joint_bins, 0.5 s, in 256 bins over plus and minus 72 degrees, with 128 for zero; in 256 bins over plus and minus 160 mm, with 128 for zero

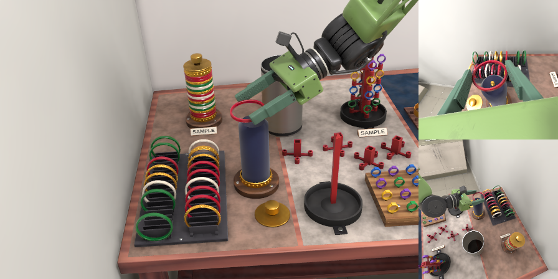R joints 16 40 106 92 61 34, 931 -31 1050, 52 76 -40, 83 -55 4, 68. Torso joints 630. Base. Camera 464 584 1515, 56 -60 -57, -77 -63 -10

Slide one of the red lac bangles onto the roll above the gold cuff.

130 129 130 133 132 127 158 128 128 128 128
